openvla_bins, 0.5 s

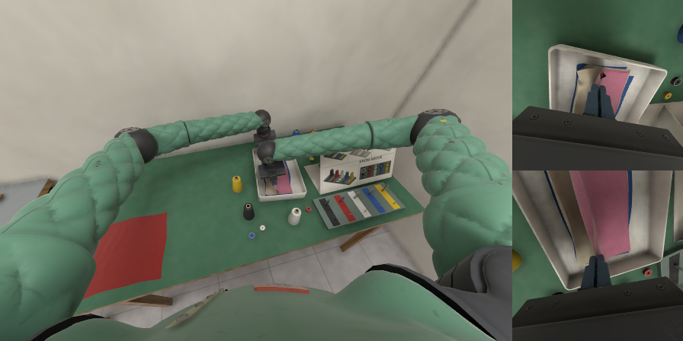R 86 56 823, 19 61 77, 98 -20 -8, 2. L 64 -108 958, 19 61 77, 98 -20 -9, 2. Base. Head -8 50. Camera 745, 0 -64 -77

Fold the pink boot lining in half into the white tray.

111 144 144 129 136 121 9 111 144 145 130 136 121 9 128 128 128 128 128
